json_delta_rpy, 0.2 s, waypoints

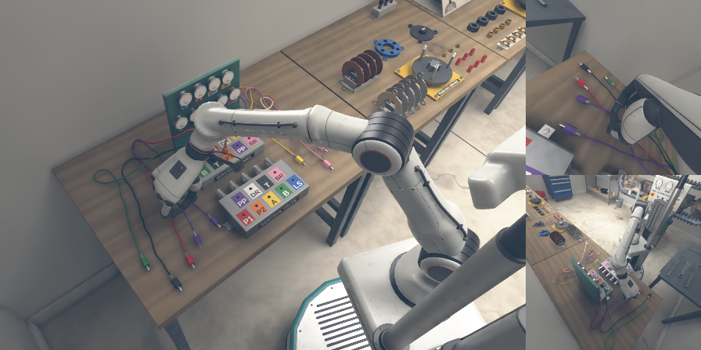R 430 572 61, 6 3 -100, -44 90 0, 0, tips 25 63 154, 26 80 157, 9 64 89, -15 61 79, -31 59 72. Base. Camera -175 574 1059, 54 -21 -82, -30 -95 5

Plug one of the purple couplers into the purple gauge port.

{"arm": {"position": {"x": 13.2, "y": 5.8, "z": -21.1}, "rotation": {"roll": 0.3, "pitch": -0.2, "yaw": 0.1}, "thumb": {"thumb_x": 3.5, "thumb_y": 22.5, "thumb_z": -15.0}, "index": {"index_x": 4.6, "index_y": -23.5, "index_z": -15.0}, "middle": {"middle_x": 0.0, "middle_y": 0.0, "middle_z": -0.4}, "ring": {"ring_x": -0.1, "ring_y": 0.1, "ring_z": -0.7}, "little": {"little_x": 0.5, "little_y": 0.0, "little_z": 0.8}}, "base": {"forward": -0.1, "left": 0.0, "turn_left": 0.0}}
